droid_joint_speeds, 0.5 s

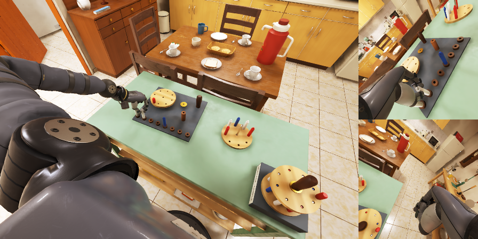R joints -25 131 31 114 94 -49 53, 530 -275 405, 0 0 -100, 100 0 0, 0, tips 21 44 80, 18 48 125, 6 44 75, -10 40 66, -23 39 60. L joints 43 96 -85 100 109 -12 -28, 388 520 79, 0 0 -100, -98 21 0, 6, tips 15 -37 124, 24 -57 125, 6 -58 125, -10 -40 61, -21 -40 55. Torso joints 829. Base. Head 39 52. Camera 108 47 673, 47 38 -79, 63 -78 0

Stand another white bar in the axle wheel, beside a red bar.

[0.00, 0.00, 0.00, -0.01, 0.01, -0.01, -0.01, 1.00, 0.000, 0.000, 0.000, 0.000, 0.000, 0.000, 0.000, 0.000, 0.000, 0.000, 0.000, 0.000, 0.000, 0.000, 0.000, 0.17, 0.17, 0.19, 0.26, -0.31, -0.34, 0.34, 1.00, 0.000, 0.002, 0.000, 0.000, 0.000, 0.000, 0.000, 0.000, 0.000, 0.000, -0.001, -0.005, -0.001, 0.000, -0.004, -0.004, 0.000, 0.000, 0.000, 0.00, 0.00]
